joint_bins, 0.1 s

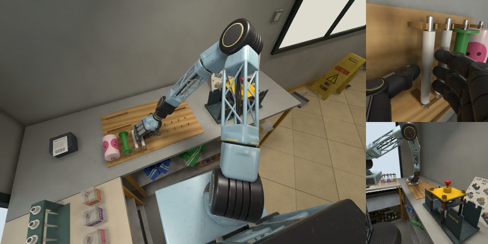R joints 30 58 45 122 17 14 -111, 575 256 59, -4 66 -75, -5 75 66, 21, tips 0 -24 176, 30 21 178, 0 20 178, -30 21 178. Torso joints 545. Base. Head -19 53. Camera 10 179 888, 57 -20 -80, -33 -94 0

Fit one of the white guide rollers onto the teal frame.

128 128 128 128 128 128 128 1 128 129 128 128 127 128 128 127 128 128 127 128 128 128 128 128 128 128
